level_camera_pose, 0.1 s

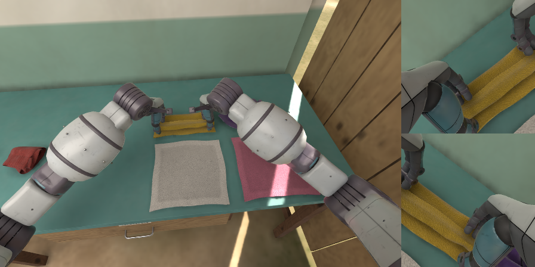R 30 611 551, 1 100 -2, -19 2 98, 41, tips 21 27 153, 30 89 155, 6 88 154. L -169 611 530, 0 100 -3, -1 -3 -100, 41, tips 21 -27 153, 30 -89 154, 6 -89 154. Base. Head -6 52. Camera 1452, 0 78 62, 100 0 0
R507653388501600498481502598041t500500500i500500500m500500500 L458653383500600497499497400041t500500500i500500500m500500500 B500500500 E500500

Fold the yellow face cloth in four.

R507653387501600498481502598041 L458652382500600497499497400041
